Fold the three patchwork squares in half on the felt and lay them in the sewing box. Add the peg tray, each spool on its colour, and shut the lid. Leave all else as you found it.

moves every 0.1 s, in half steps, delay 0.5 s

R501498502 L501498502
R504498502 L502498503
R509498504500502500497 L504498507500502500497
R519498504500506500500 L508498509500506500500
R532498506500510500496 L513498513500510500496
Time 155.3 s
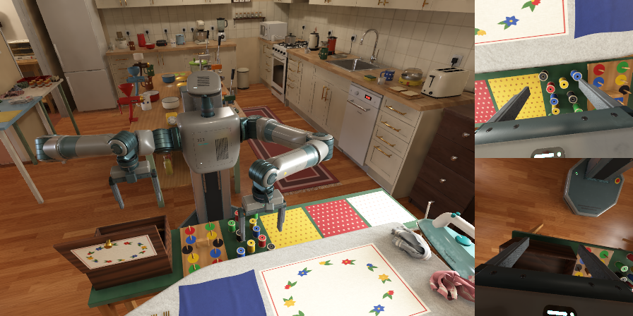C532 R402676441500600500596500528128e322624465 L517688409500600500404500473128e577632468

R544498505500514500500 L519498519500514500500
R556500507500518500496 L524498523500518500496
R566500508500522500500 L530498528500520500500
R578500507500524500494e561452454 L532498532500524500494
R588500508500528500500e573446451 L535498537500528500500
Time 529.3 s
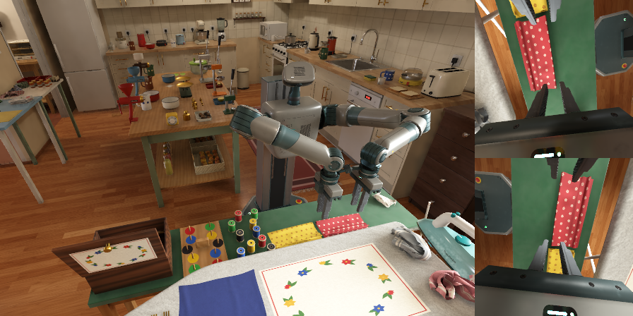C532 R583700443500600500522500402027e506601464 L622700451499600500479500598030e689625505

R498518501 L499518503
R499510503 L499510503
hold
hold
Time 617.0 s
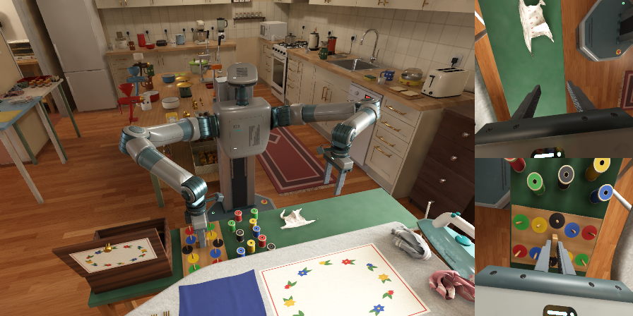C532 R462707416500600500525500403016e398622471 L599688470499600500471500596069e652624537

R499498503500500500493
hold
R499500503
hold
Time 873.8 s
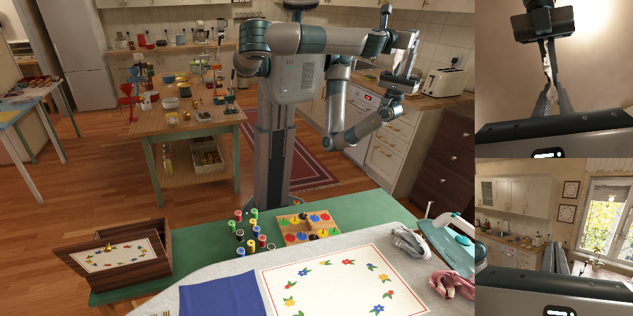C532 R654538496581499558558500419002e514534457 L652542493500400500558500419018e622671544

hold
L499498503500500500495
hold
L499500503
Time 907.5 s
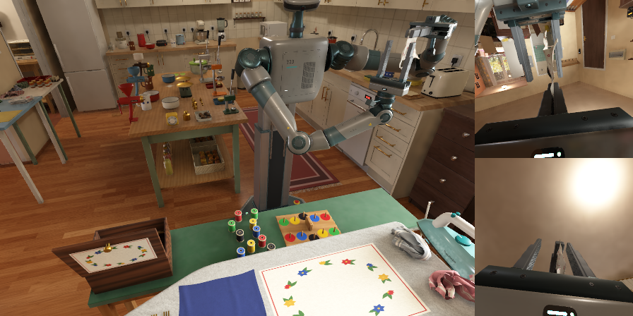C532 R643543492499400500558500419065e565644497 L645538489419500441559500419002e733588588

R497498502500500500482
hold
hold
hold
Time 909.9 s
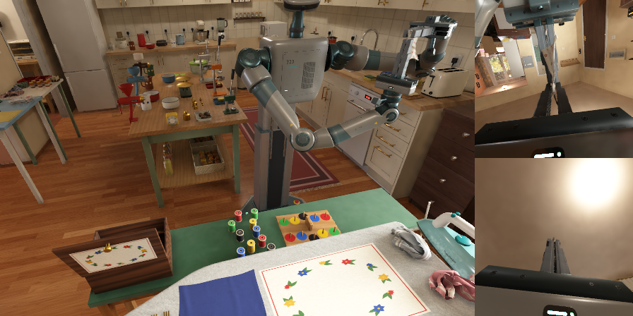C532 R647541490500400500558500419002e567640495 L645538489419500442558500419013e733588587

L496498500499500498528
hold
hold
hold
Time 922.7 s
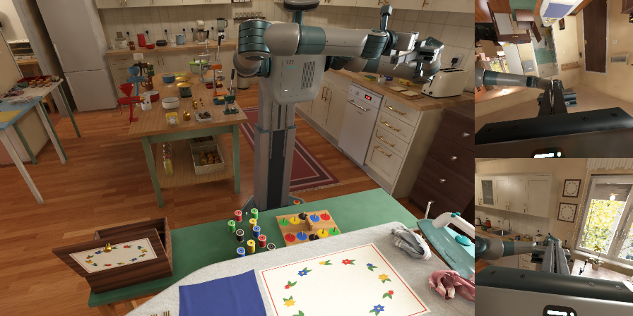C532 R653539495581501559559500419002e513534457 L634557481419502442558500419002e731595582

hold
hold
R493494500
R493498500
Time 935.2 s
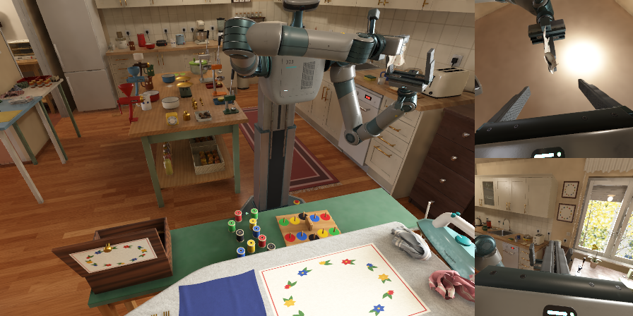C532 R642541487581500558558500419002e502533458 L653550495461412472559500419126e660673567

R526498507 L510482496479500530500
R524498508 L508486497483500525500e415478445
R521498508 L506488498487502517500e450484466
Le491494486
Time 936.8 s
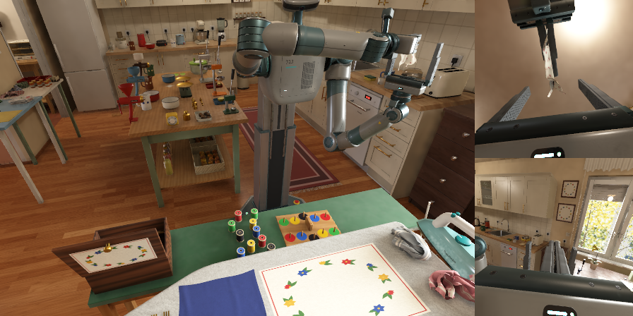C532 R653541489582500558558500418002e513533458 L657544493498400499558500419126e624671544

hold
hold
R500498504
hold
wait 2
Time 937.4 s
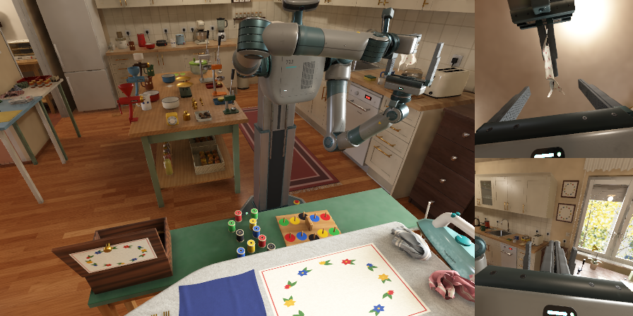C532 R653541489582500558558500418002e513533458 L657544493498400499558500419126e624670544

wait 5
R502498506 L499498503500500500484
R504496510 L499498503500500500464
R506496513
R509494514 L499500503500500500471
R509494514
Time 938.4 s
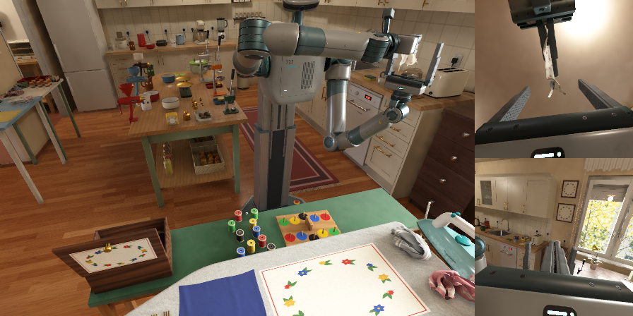C532 R653541489582500558558500418002e513533458 L658544493498400499558500419126e624671544

R507496515
L499498503
hold
R499498503
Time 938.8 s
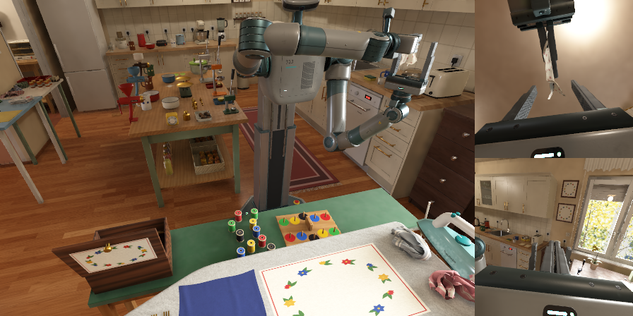C532 R654540490582500558558500418002e514533458 L658544493498400499558500419076e624671544

R499498503 L499498503500500500480
hold
hold
hold
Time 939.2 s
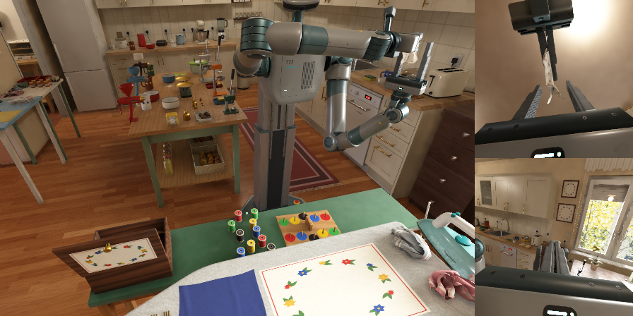C532 R655540492582500558558500418002e515533458 L658544493498400499558500419065e624671544

L498498504500500500483
hold
L498498504500500500490
hold
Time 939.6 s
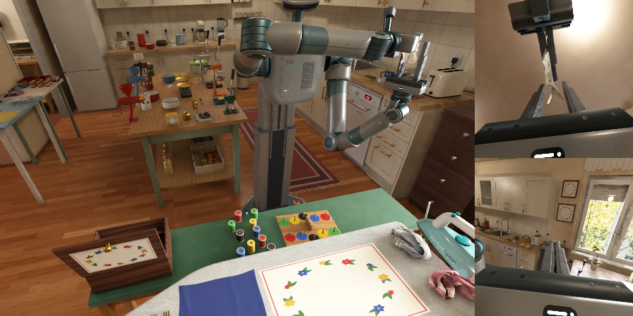C532 R655540492582500558558500418002e515533458 L658544493498400499558500419045e624671544

L499498503500500500492
hold
hold
hold
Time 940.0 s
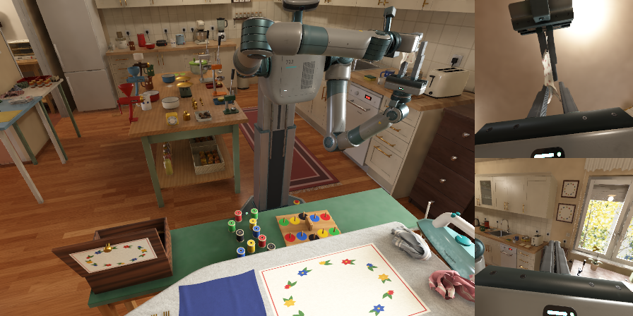C532 R655540492582500558558500418002e515533458 L658544493498400499558500419018e624671544

L498498501500500500497
hold
L499498503500500500495
hold
hold
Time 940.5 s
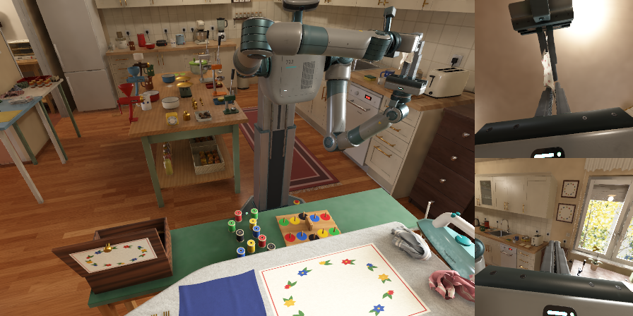C532 R655540492582500558558500418002e515533458 L658544493498400498558500419009e624671544

hold
hold
hold
R499498503500500500512
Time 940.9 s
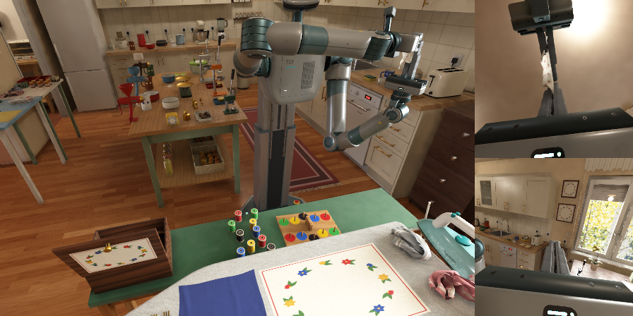C532 R655540492582500558558500418002e515533458 L658544493498400498558500419002e624671544

hold
hold
hold
R498498504500498500529
hold
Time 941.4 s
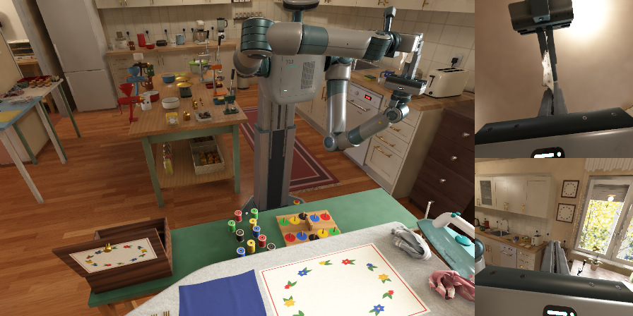C532 R655540492582500558558500418002e515533458 L658544493498400498558500419002e625671544

hold
hold
R499498503500500500527
hold
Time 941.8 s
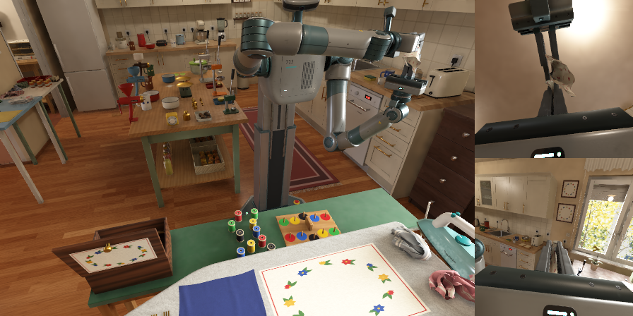C532 R655540492582500558558500418028e515533458 L658544493498400498558500419002e624671544

hold
hold
R498498504500500500524 L497498502501500497500
L497498502503500493500e508500497
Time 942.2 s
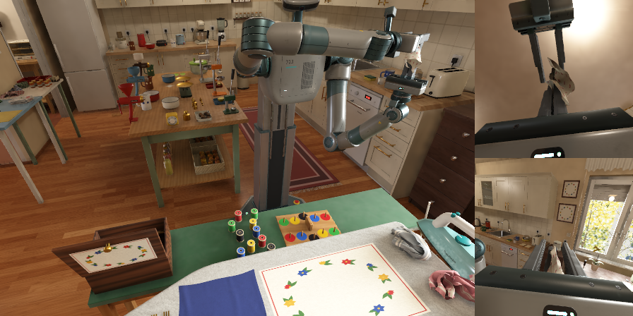C532 R655540492581500559559500419057e516533458 L658544493498400498558500419002e624671544

R498500504500500500522 L496498500507500489500e520502502
L494498499511500484500e537504510
R499498503499500498509 L492496498515500479500e556506517
R499498503 L492498498519500474500e569506523
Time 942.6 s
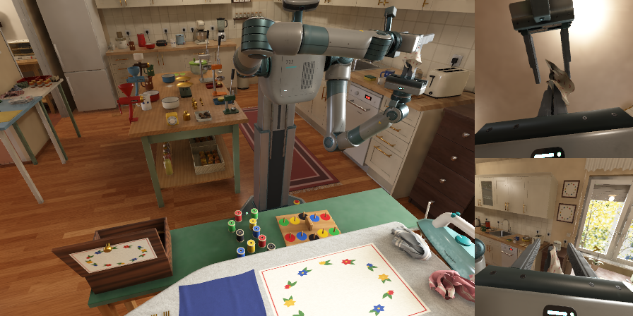C532 R655540492581500558558500419084e516533458 L658544493498400498558500419002e624671544

L492498498521498473500e576504523
L491498496520498471500e579502523
R499500503 L489498498520500471500e584498525
R498502501 L488498496520500471500
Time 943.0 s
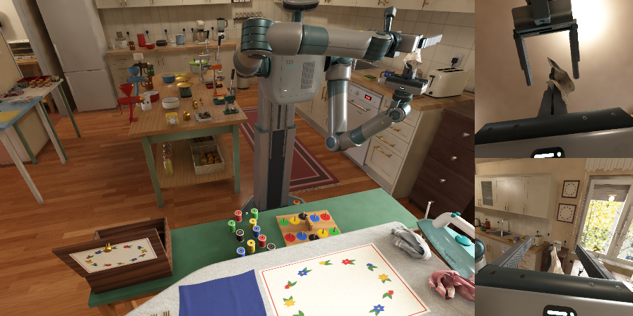C532 R655540492581500558558500419126e516533458 L657544492491401494558500419002e627671545

L490500495521500470500
R498504504 L490500495521500470500
R498504504 L490500495523500469500
R498506504 L488500496523500469500
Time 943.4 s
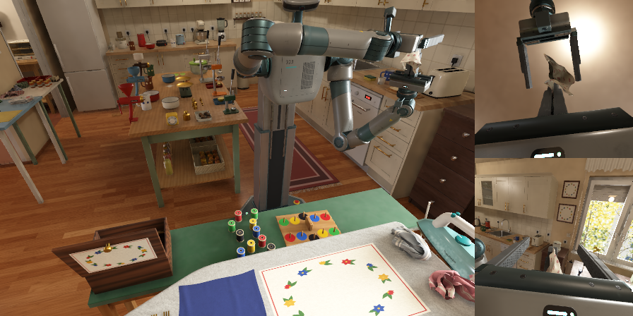C532 R655540492581499558558499419126e515533458 L656544492476404483559500419002e639672549

R497508502 L486500497523500469500
R497508502 L486500497523500469500
R497510502 L485502495523500469500
R497510502 L487502494521500470500
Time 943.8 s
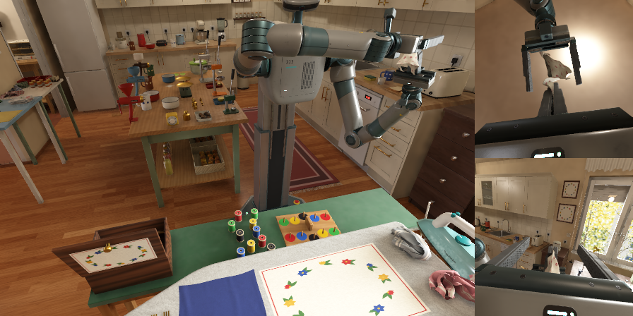C532 R655541492581499558558499419126e516534457 L655544490461412472558500419002e656671555

R497510502 L488502496521500470500
R497512502 L488502496521500470500
R497514502e504504500 L488502496521498470500
R498516504e506506498 L488502496521498470500
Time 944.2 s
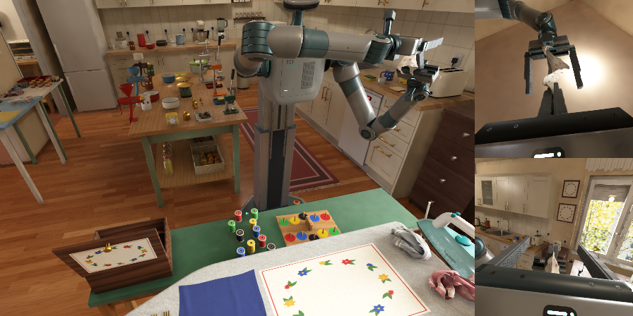C532 R656542492581499558558499419126e516535457 L653544489447425462558500419002e678664564

R499518506 L488502496520500468500
R502522506 L488502496520500468500
R500526504 L488504496521500470500e581390538
R500528504 L488504496521500470500e576386537
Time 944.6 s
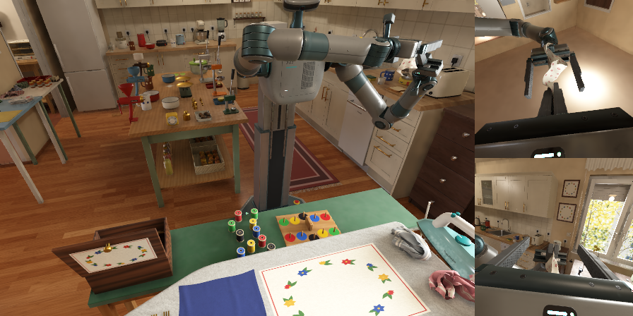C532 R656544492581499558558499419126e516536456 L651545488435440453558500419002e697653572

R502530506 L489504498521500473500
R503530508 L490502499519500474500
R502530506 L492502498517498475500
R502532506 L492502498515498479500
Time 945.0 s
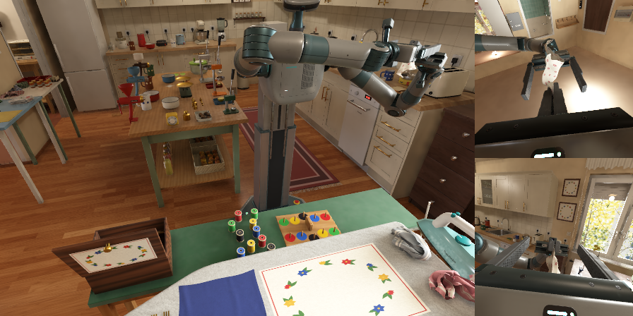C532 R656548492581499558558499419126e516538456 L650545487426458447558499419002e712637579

R500532507 L492502498513500480500
R499534510 L492502498511500484500
R498536515 L493500500509500485500
R496542524 L493502500509500487500
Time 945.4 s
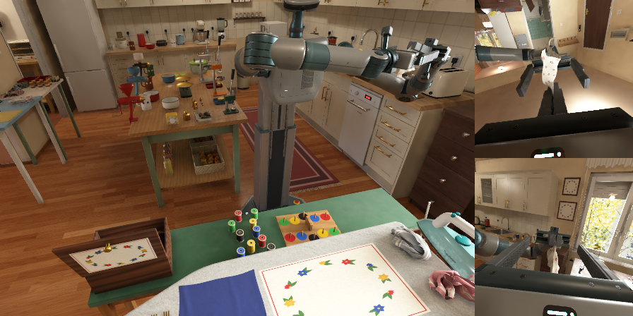C532 R657553493581499559559499419126e517542455 L649546486421476444558500419002e723619585

R494544532 L494500502509500487500
R494546535e503532493 L494500502509500487500
R492544536e503534493 L494500502508500490500
R492540536 L493500500506500491500
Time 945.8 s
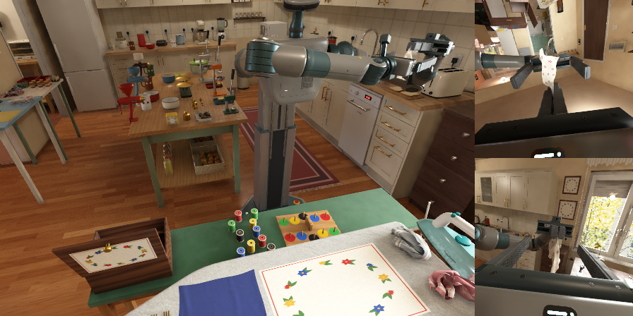C532 R658559494581499558558499419126e518546453 L648547486419489442558500419002e728607587

R493536533 L496500500505500492500
R493526526 L496500500503500493500
R493518519 L496500500502500496500
hold
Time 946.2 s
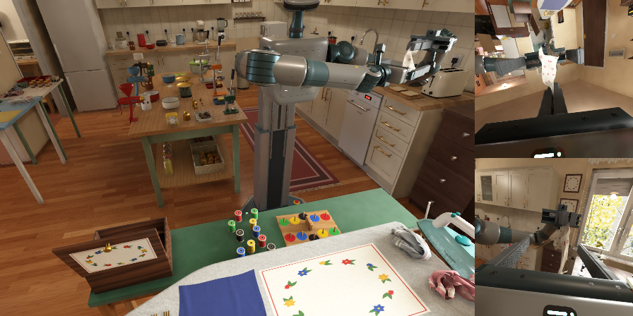C532 R658566498581499558558499419126e518552452 L647547485419497442558500419002e730600587

hold
hold
hold
hold
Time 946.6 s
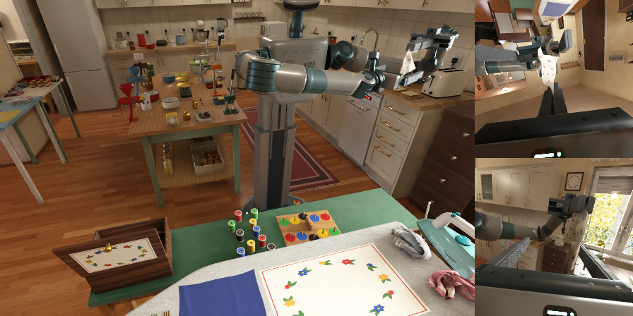C532 R657572503581499558558499419126e518558451 L647548485419502442558499419002e731596587

hold
L494496502
R494496502
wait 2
R497498502
hold
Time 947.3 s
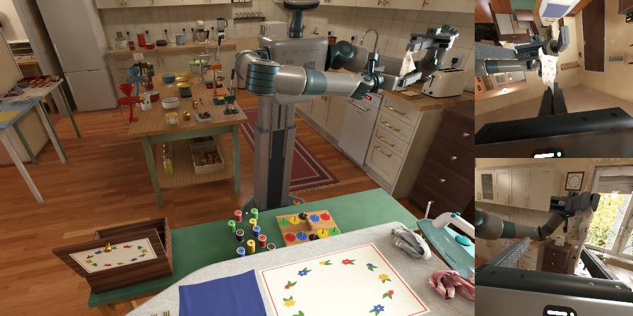C532 R657573504581499558558499419126e518559451 L647548485419503442558500419002e731596586

hold
hold
hold
hold
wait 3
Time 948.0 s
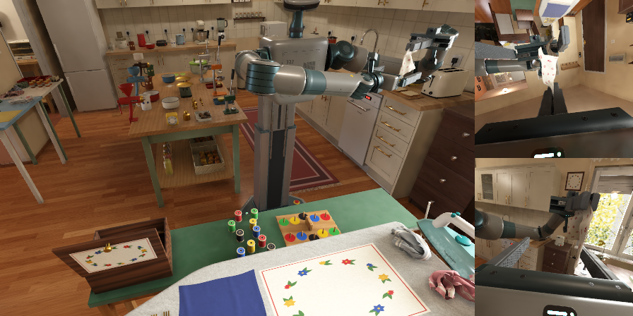C532 R656573504581499558558499419126e518559451 L647548485419503442558500419002e731596586

R501498497
R505500490
R513502480
R518502469
R524502463
R526502462
R520502468
R516502476
R508500486 L495498503
